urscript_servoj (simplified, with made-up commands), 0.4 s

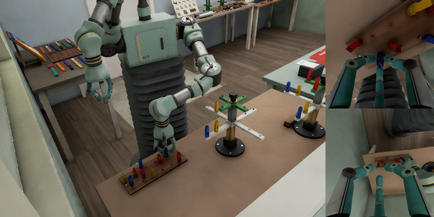R joints 151 -17 145 126 28 54 39, 369 -301 363, 0 0 -100, 37 93 0, 26, tips 0 -21 146, 18 10 146, -19 10 147. L joints 71 -2 -99 80 -136 94 -19, 442 -90 55, 0 0 -100, 25 -97 0, 25, tips 0 21 146, 18 -10 147, -18 -10 147. Torso joints 414. Base. Camera 1239 -299 829, -81 22 -55, 33 94 -10
right: servoj([2.6395, -0.2943, 2.5339, 2.1939, 0.4940, 0.9352, 0.6853])
right: rq_move(208)
right: set_thumb([0.000, -0.021, 0.146])
right: set_index([0.018, 0.010, 0.146])
right: set_middle([-0.019, 0.010, 0.147])
left: servoj([1.2420, -0.0270, -1.7299, 1.3942, -2.3743, 1.6424, -0.3356])
left: rq_move(210)
left: set_thumb([0.000, 0.021, 0.146])
left: set_index([0.018, -0.010, 0.147])
left: set_middle([-0.018, -0.010, 0.147])
set_torso([0.414])
set_base([0.000, 0.000, 0.0000])

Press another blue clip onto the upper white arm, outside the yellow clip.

right: rq_move(209)
left: servoj([1.2277, -0.0304, -1.7355, 1.3793, -2.3813, 1.6275, -0.3364])
left: rq_move(233)
left: set_thumb([0.000, 0.014, 0.146])
left: set_index([0.012, -0.007, 0.147])
left: set_middle([-0.011, -0.007, 0.147])
set_base([0.000, 0.000, 0.0001])
